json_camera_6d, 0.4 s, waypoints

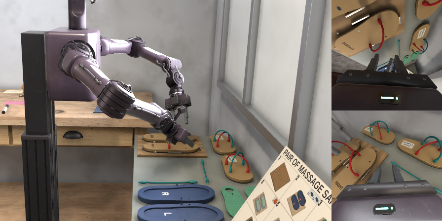R 93 134 1655, 54 47 69, 67 25 -70, 32. L 66 55 1772, 11 94 -32, 91 -23 -35, 44. Base. Camera 657, 4 -96 -26
{"right": {"position": [0.093, 0.134, 1.655], "rotation": [0.505, -0.844, 0.181, 0.670, 0.252, -0.699], "gripper": 0.032}, "left": {"position": [0.066, 0.055, 1.772], "rotation": [0.403, 0.253, 0.880, 0.908, -0.231, -0.350], "gripper": 0.044}, "base": [0.000, 0.000, 0.000]}

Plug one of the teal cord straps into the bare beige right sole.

{"right": {"position": [0.132, 0.159, 1.665], "rotation": [0.262, -0.898, 0.353, 0.938, 0.150, -0.314], "gripper": 0.032}, "left": {"position": [0.054, 0.065, 1.699], "rotation": [0.723, 0.014, 0.690, 0.636, -0.402, -0.659], "gripper": 0.044}, "base": [0.000, 0.000, 0.000]}
